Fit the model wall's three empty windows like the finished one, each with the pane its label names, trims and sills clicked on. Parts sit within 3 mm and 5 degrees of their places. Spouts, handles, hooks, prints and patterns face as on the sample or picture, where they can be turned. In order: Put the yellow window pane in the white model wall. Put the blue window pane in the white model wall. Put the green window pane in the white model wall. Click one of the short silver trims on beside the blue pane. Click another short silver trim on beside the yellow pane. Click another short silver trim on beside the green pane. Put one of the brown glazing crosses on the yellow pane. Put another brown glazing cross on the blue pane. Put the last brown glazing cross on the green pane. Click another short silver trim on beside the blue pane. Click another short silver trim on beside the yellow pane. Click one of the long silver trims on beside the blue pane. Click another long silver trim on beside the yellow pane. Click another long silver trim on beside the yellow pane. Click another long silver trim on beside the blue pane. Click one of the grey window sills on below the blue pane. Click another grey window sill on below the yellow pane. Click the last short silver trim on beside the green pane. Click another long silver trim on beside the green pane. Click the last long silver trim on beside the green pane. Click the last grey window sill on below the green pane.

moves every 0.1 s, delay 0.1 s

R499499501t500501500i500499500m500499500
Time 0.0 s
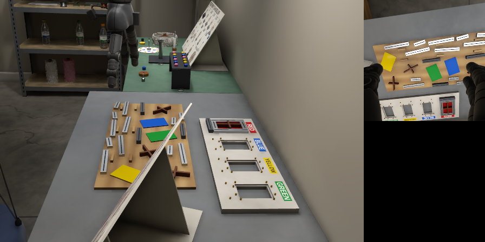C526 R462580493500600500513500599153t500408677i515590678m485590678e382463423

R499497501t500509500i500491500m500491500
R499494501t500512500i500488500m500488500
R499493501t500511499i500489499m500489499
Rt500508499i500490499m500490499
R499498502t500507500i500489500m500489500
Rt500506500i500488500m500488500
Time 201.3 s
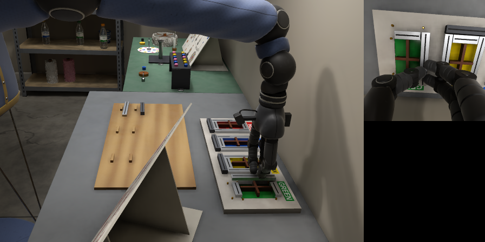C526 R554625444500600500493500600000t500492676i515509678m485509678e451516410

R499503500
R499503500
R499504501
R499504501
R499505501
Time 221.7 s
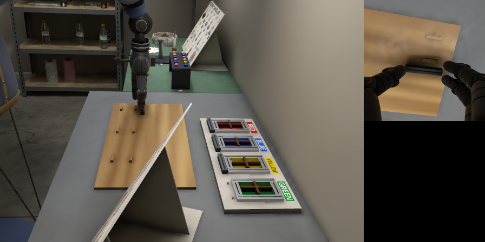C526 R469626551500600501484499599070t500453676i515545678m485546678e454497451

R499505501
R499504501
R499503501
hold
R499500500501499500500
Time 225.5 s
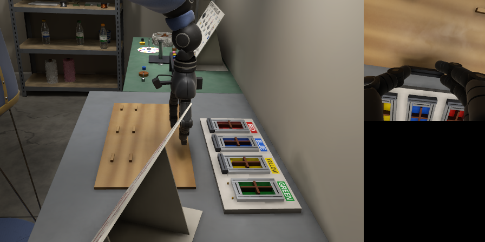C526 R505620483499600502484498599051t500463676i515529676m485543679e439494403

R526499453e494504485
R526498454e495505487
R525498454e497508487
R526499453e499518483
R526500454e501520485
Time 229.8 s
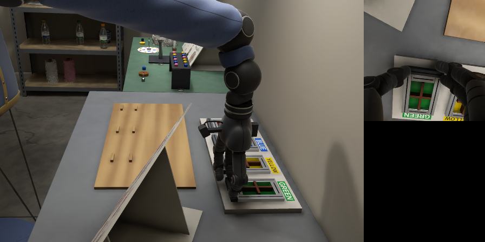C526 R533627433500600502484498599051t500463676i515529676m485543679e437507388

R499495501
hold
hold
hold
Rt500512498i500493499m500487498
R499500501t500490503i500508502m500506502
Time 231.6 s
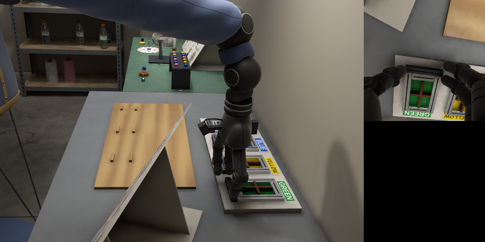C526 R533625433500600502484498599069t500454677i515545678m485545678e436506388

R499483501t500505500i500495500m500495500
R499476501t500505500i500495500m500495500
R499467501t500505500i500495500m500495500
R499460501t500505500i500495500m500495500
R500457501t500504499i500497499m500497499e496479510
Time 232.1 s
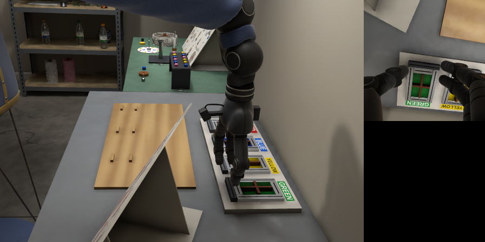C526 R533614433500600502485498599058t500459677i515539678m485540678e434501388

R500456501t500502500i500498500m500497500
R499461502t500505499i500497499m500496499
R499469501t500500501i500501500m500500501
R500478500t500499500i500500501m500500501
R499487501m500501500
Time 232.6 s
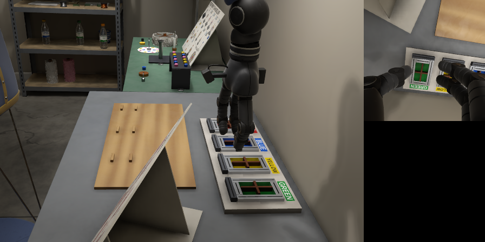C526 R533594433501600502484498599048t500465676i515535677m485535678e430490392

R499494502
Ri500499500
R499498501
hold
hold
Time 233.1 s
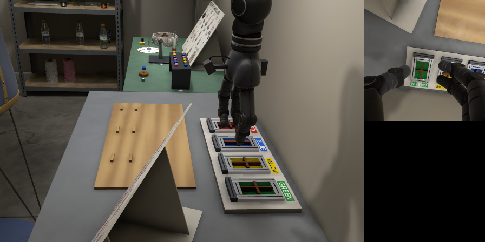C526 R533590433500600502485498599051t500463676i515536678m485536678e430489393

hold
hold
hold
hold
hold
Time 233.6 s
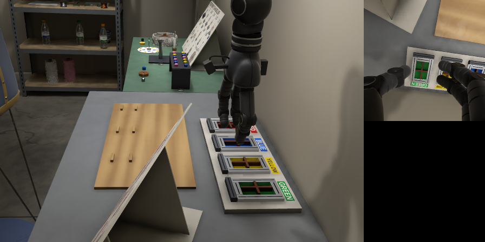C526 R533590433500600502485498599051t500463676i515536678m485536678e430489393

done
